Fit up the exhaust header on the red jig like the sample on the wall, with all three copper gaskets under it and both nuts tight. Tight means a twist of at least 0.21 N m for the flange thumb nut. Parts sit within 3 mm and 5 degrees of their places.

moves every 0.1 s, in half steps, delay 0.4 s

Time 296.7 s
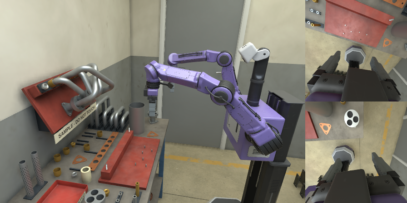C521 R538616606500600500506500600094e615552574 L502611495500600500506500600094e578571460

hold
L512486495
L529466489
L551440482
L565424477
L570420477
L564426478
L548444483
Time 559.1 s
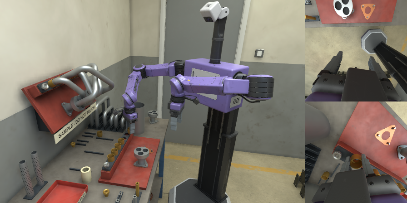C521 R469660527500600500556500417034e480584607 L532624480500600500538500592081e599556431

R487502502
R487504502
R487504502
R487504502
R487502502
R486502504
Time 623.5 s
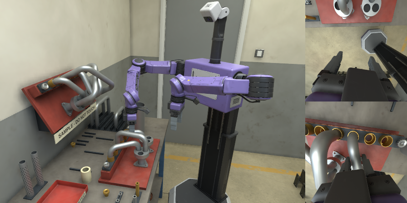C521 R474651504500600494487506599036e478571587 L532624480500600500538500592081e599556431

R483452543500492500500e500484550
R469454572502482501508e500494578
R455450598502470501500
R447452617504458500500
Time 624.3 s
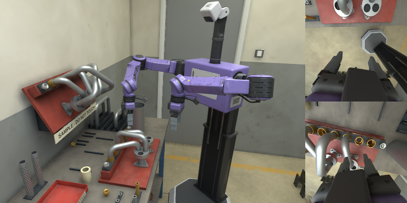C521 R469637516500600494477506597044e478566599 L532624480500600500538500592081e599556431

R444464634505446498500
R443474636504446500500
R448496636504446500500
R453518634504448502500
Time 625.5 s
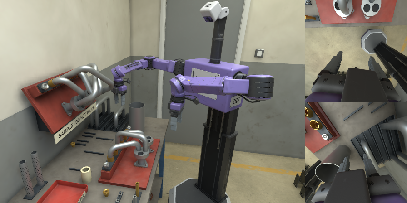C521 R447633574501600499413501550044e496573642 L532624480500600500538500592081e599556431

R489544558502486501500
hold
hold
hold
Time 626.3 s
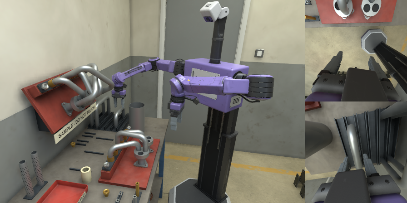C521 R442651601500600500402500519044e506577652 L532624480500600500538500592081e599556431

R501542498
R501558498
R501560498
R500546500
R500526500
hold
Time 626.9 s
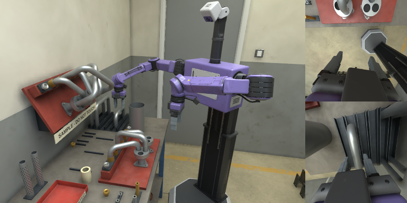C521 R442652601500600500402500519044e505577651 L532624480500600500538500592081e599556431

hold
hold
R500500500500500500460
R500500500500500500460
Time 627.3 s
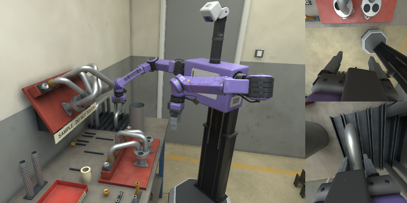C521 R442661600500600500402500519044e503577650 L532624480500600500538500592081e599556431

R500500500500500500460
R500500500500500500490
R500500500500500500490
R500500500500500500490
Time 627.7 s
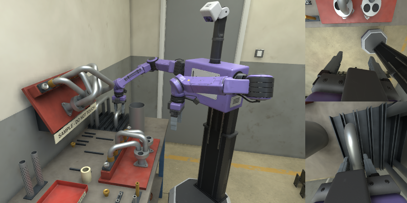C521 R442661600500600500402500519044e503577650 L532624480500600500538500592081e599556431

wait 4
R500472500
R501444498
R500420496
R505410491500498500500
R514404471499490502500
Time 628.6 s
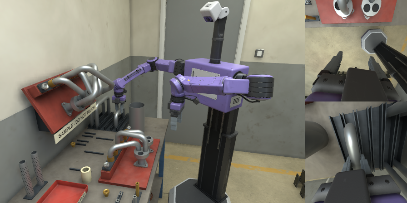C521 R442661600500600500402500519027e503577650 L532624480500600500538500592081e599556431

R523404446500478500500
R534406418502466501500
R543412398502456501500
R551420382504450502500
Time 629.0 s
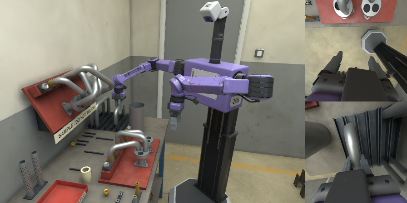C521 R442654600500600500402500519027e506577651 L532624480500600500538500592081e599556431

R555424375504448502500
R558430370504448502500
R559436368502448501500
R562442367502446501500e440472426
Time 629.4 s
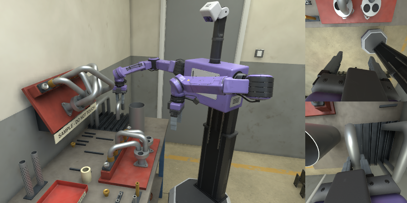C521 R446638590499600500400499505027e504576650 L532624481500600500538500592081e599556431

R564444368500446500500
R566450368501446498500
R567456366499448497500
R568468364499448497500
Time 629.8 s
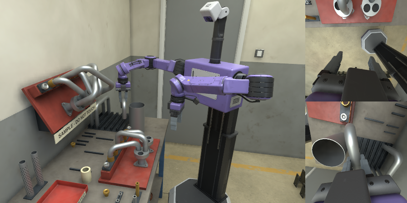C521 R453628573498600502402498480027e496572642 L532624480500600500538500592081e599556431

R569480362497448496500e457474387
R566502363497450496500e462490383
R562524367497456496500
R554552381496470498500
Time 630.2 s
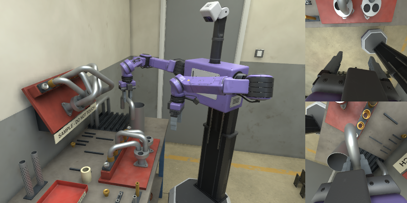C521 R464619549498600502414499450027e487567629 L532624480500600500538500592081e599556431

R542572402496482498500
R529586431
R518586460e493540459
R508566482
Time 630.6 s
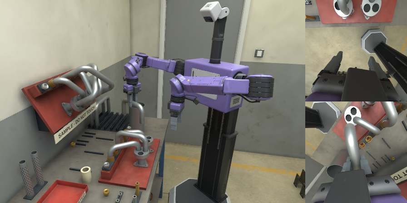C521 R473617531499600502428500430027e481564611 L532624480500600500538500592081e599556431

hold
hold
hold
hold
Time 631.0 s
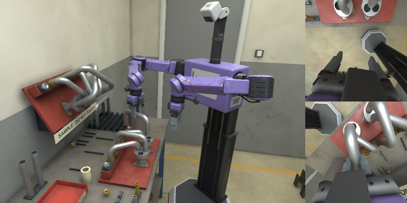C521 R479630515500600501436501423027e478568598 L532624480500600500538500592081e599556431

hold
hold
R500500500
R501504498
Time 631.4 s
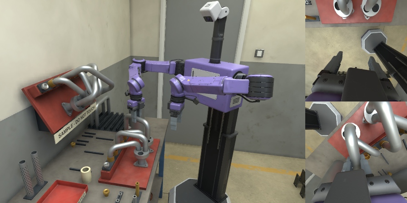C521 R480635514500600500436500423027e478571597 L532624480500600500538500592081e599556431

R501508498
R502512496
R501512498
R503512499
R502512501
R502512501
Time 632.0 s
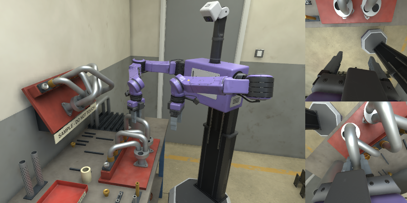C521 R480635514500600500436500423027e478571597 L532624480500600500538500592081e599556431

R500512500
R500512500
R500512500
R500512500
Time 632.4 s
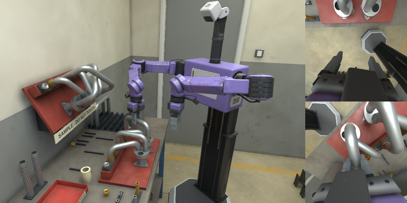C521 R480638514500600500436500423027e478572597 L532624480500600500538500592081e599556431

R501512498
R501510498
R500512500
R500512500
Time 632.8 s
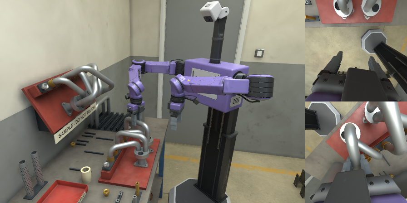C521 R480640514500600500436500423027e478573597 L532624480500600500538500592081e599556431

R502510501
hold
hold
hold
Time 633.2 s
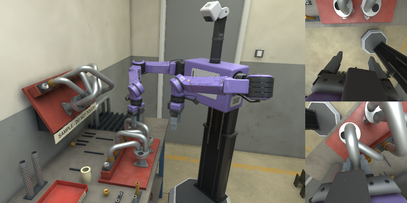C521 R480642514500600500436500423027e478573596 L532624480500600500538500592081e599556431

R500498500
hold
hold
hold
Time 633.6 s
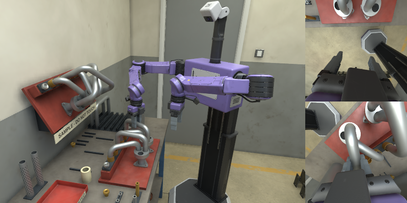C521 R480643514500600500436500423027e478574596 L533623480500600500538500592081e599556431

R500500500500500500515
R500500500500500500509
hold
hold
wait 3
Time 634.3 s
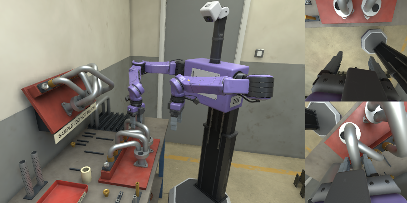C521 R480643514500600500436500423042e478573596 L532624480500600500538500592081e599556431

hold
R500476500
R500454500
R499446502
R492452510500502500500
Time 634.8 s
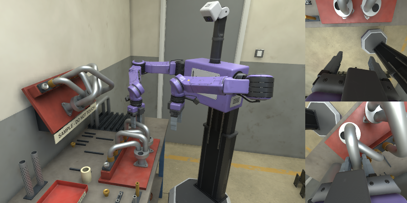C521 R480643514500600500436500423036e478573596 L532624480500600500538500592081e599556431

R474460531500504500500
R449464554500510500496e505492553
R426466580500520500500e509498578
R410468597500530500500
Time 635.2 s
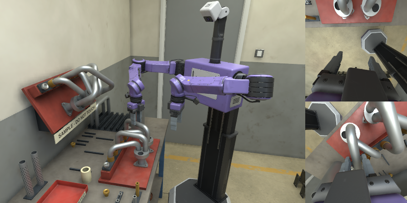C521 R480637514500600500436500423036e478571597 L532624480500600500538500592081e599556431

R403470606500536500500
R398472610500540500500
R398474610500542500500
R397476612500542500500e525504571
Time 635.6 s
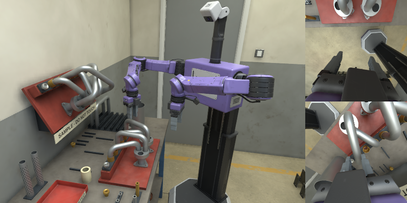C521 R472631522500600500431500428032e479569604 L532624480500600500538500592081e599556431

R396480614502542501500e526506565
R398486615501542503500e523510554
R400496619501542503500
R402504620501542503500
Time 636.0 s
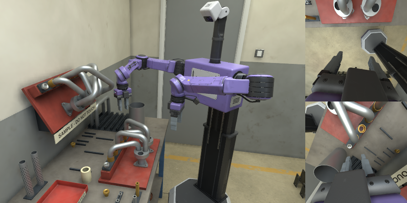C521 R458627537500600499419500441032e482568618 L532624480500600500538500592081e599556431

R404510621501542503500
R404514621500542504500
R406516621502542505500
R405518623502542505500
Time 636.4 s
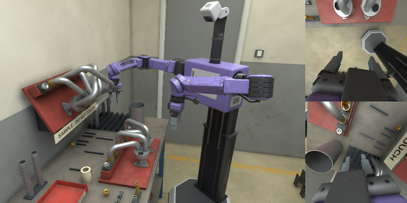C521 R440625557499600499407499464032e486569627 L532624480500600500538500592081e599556431

R405518623501542507500
R404518621501542507500
R404522621501540507500e491510488
R406522617502538505500e485512473
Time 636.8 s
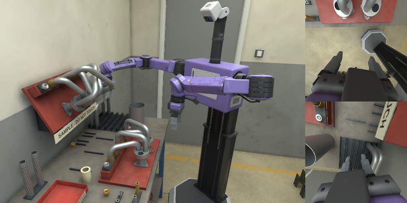C521 R427627574498600499401498483032e489570632 L532624480500600500538500592081e599556431

R419526601500528504500
R435526581500518504500
R459518550
hold
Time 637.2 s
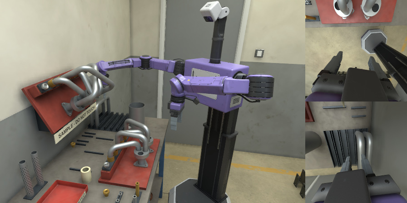C521 R412629593495600500400495506032e489571632 L532623480500600500538500592081e599556431

hold
R497500501
hold
hold
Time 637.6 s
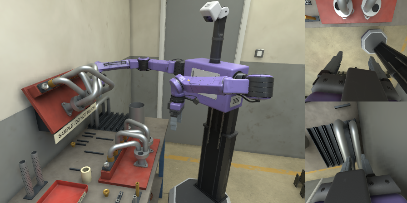C521 R401633607494600501402494519032e486573627 L532624480500600500538500592081e599555431

hold
hold
hold
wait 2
R496512498
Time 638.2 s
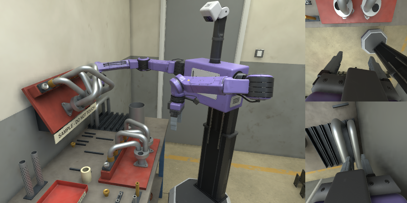C521 R400634608493600501402493519032e485573627 L532624480500600500538500592081e599555431

R495524497
R495532497
R496534500
R497534501
R497534501
R499532502
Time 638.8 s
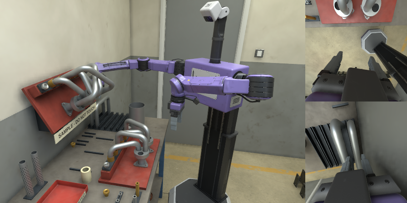C521 R399636608493600501402493519032e485573626 L532624480500600500538500592081e599555431

R499532502
R498532499
R498532499
R498534499
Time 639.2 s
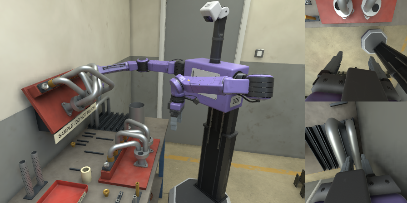C521 R399641608493600501402493519032e484575624 L532624480500600500538500592081e599555431

R497534501
R497534501
R499532502
R500522500
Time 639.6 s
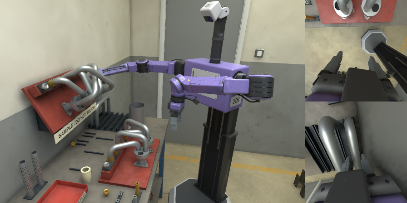C521 R399645608493600501402493519032e484576623 L532624480500600500538500592081e599555431

hold
R500504500
hold
hold
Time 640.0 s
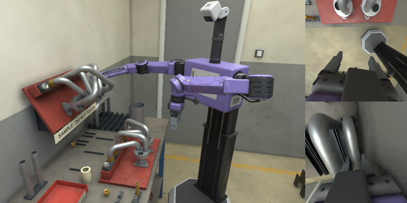C521 R398651608493600501402493519032e483578621 L532624480500600500538500592081e599555431

R500500500500500500468
hold
hold
hold
hold
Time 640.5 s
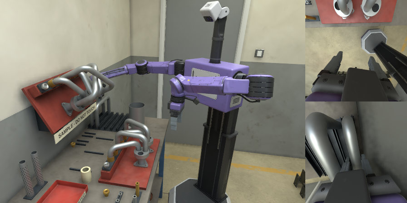C521 R398653608493600501402493519032e483579621 L532624480500600500538500592081e599555431

hold
R500472500
R500442500
R500416500
R503402499
R503398499e505474516
R503394499
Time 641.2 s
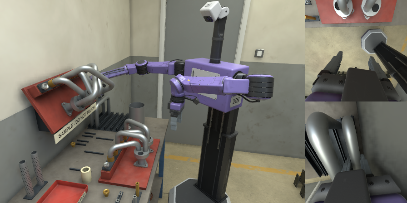C521 R398653608493600501402493519027e483579621 L532624480500600500538500592081e599556431

R505380496
R508364493499498502500
R519352486498494504500
R532348479497490505500
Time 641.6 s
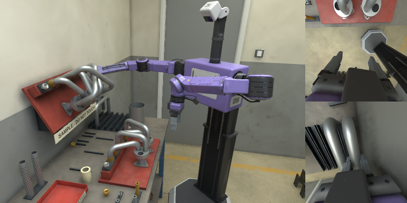C521 R398639608493600501402493519027e484574624 L532624480500600500538500592081e599555431

R548354467493486508500
R560362458492484510500
R575376443491482511500
R587388434491482511500
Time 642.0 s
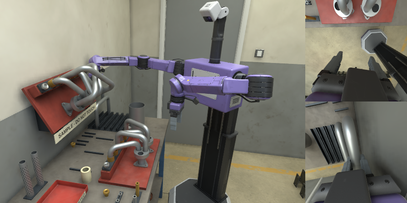C521 R399620608492600501402492518027e485569626 L532624480500600500538500592081e599556431

R598406422491482513500
R607420413492482514500
R612436404492482514500
R613448398492482514500
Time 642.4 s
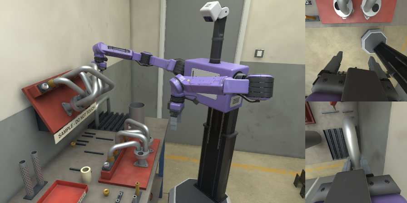C521 R407598602488599497401488511027e490564633 L532624480500600500538500592081e599556431

R612460393493482512500e506508510
R610470387493482512500e500502500
R608478384494482511500
R603482379495482509500
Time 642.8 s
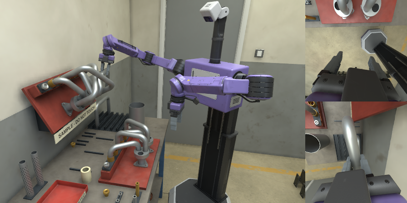C521 R422585589480598491402480502027e495564640 L532624480500600500538500592081e599556431

R597486373499484506500
R591490368500484504500
R585494362503482504500
R577498360504482502500e461452414
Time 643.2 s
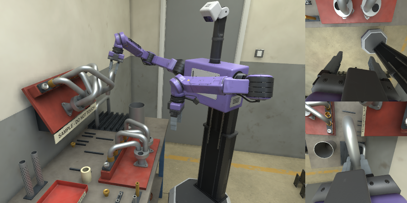C521 R439580572474596486404473494027e496565641 L532624480500600500538500592081e599556431

R569500355505482498500e459452397
R561502353506484497500e462452383
R555504350507484495500e467454370
R550508347508482493500
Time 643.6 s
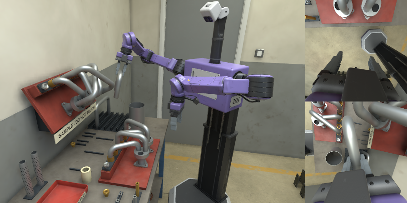C521 R453578552472595484406470486027e491559634 L532624480500600500538500592081e599556431

R544510346509482491500
R538514345510482490500
R532520346510484490500e503486342
R529526352509484489500e511500344
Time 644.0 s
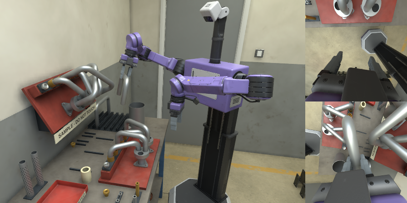C521 R462578530475596485407472476027e485552617 L532624480500600500538500592081e599556431

R526536370508484490500e515514362
R525548397508486490500
R523568437507488492500
R521588475507488492500
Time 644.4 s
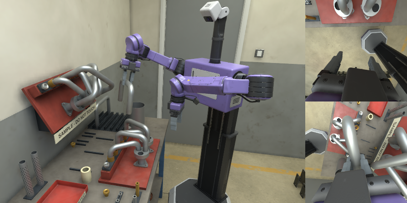C521 R468580506481598489408479466027e483546593 L532624480500600500538500592081e599555431

R518612505504486493500e479556505
R514630524505486491500e472570521
R511644526505486491500e474574522
R507644524506490494500e479574521
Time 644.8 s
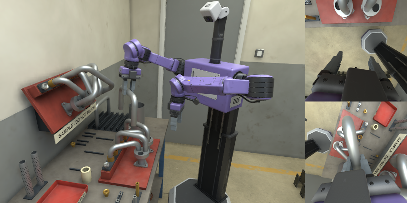C521 R471587488488599493410486458027e485549575 L532624480500600500538500592081e599556431

R506626517505492496500
R506600510
R504562505
R503532504
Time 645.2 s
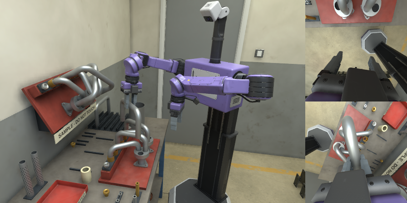C521 R473607490492600495413490451027e482558576 L532623480500600500538500592081e599555431

hold
hold
hold
hold
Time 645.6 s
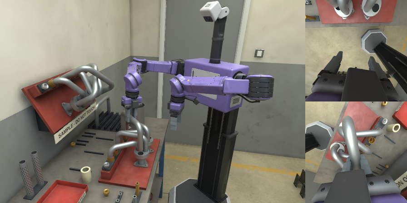C521 R474623491494600496415493448027e480567577 L532624480500600500538500592081e599556431

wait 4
R502496501
hold
hold
R501500503
R499504502
R499510502
R500512500
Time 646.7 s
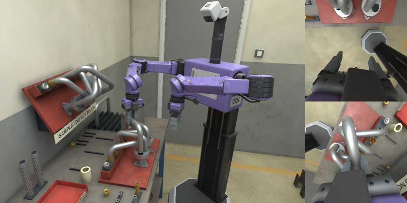C521 R474626492494600496415493448027e480567578 L532624480500600500538500592081e599556431

R500512500
R502512501
R502512501
R502514501
R502514501
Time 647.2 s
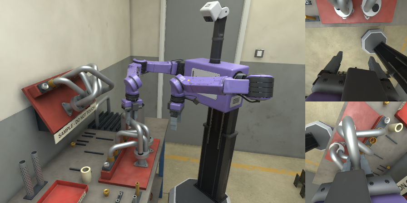C521 R474627492494600496415493448027e480568578 L532624480500600500538500592081e599556431

R502514501
R500512500e499514502
R500512500
R500512500
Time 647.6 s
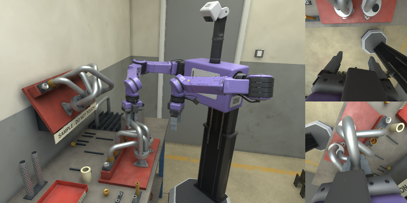C521 R474630492494600496415493448027e480569578 L532624480500600500538500592081e599556431

R502514501
R502510501
hold
hold
